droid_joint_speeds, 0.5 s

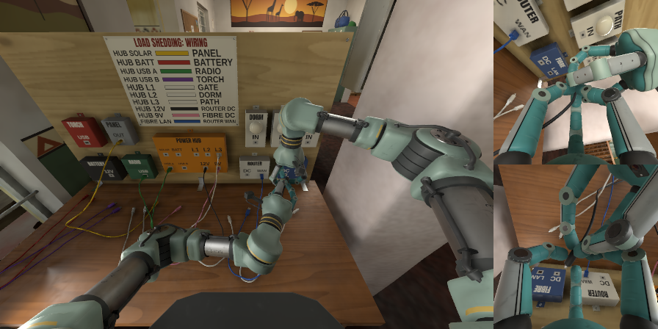R joints 99 27 -91 86 135 -115 31, 548 -133 219, 1 -1 -100, 39 92 0, 28, tips 0 -22 133, 19 12 133, -18 11 133. L joints 54 8 -85 117 -3 -95 -66, 522 -130 225, 92 -40 1, 6 17 98, 1, tips 0 7 145, 7 -5 145, -8 -4 145. Torso joints 360. Base. Head 0 36. Camera 114 -1 610, 81 0 -59, 0 -100 0

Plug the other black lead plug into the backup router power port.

[0.10, -0.06, 0.01, -0.20, 0.12, -0.11, -0.11, 0.80, 0.000, 0.000, 0.000, -0.002, -0.002, -0.001, 0.000, 0.000, 0.000, 0.00, 0.00, 0.00, 0.00, 0.00, 0.00, 0.00, 0.98, 0.000, 0.000, 0.000, 0.000, 0.000, 0.000, 0.000, 0.000, 0.000, 0.000, 0.000, 0.000, 0.000, 0.00, 0.00]
